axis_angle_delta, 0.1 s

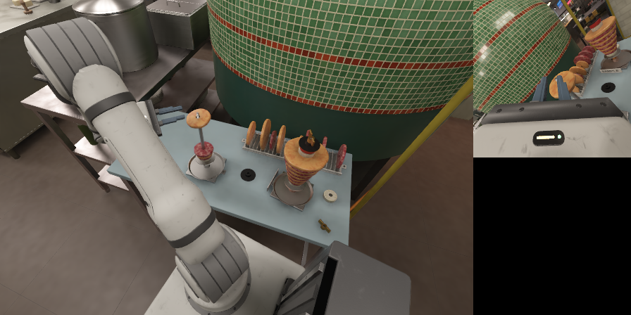R 403 -331 1117, -60 -80 -5, -60 49 -62, 19. Base. Head -61 50. Camera -39 83 1587, 31 -56 -77, -88 -48 0

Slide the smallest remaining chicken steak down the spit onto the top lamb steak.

position: -0.9 -1.6 0.6; rotation: 0.59 0.80 -0.07 21.2
base: 0.0 0.0 0.0
head: 0.1 0.0
